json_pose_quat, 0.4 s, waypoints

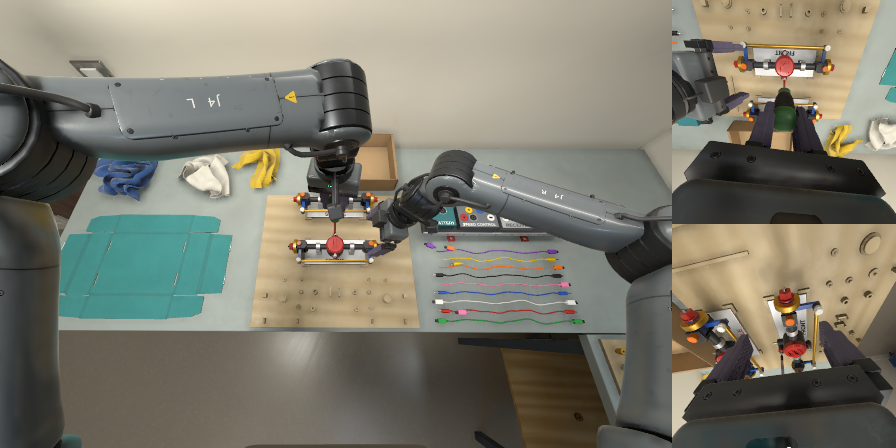R 466 -103 135, 0 34 -94, -100 1 0, 94. L 488 2 278, 1 0 -100, 16 99 0, 28. Base. Head 0 66. Camera 219 0 763, 41 0 -91, 0 -100 0
{"right": {"position": [0.466, -0.103, 0.135], "rotation": [0.123, -0.693, 0.699, 0.125], "gripper": 0.094}, "left": {"position": [0.488, 0.002, 0.278], "rotation": [0.005, 0.081, 0.997, -0.001], "gripper": 0.028}, "base": [0.000, 0.000, 0.000], "head": [-0.002, 1.152]}

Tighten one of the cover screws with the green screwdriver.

{"left": {"position": [0.487, 0.001, 0.271], "rotation": [0.008, 0.080, 0.997, -0.001], "gripper": 0.000}}
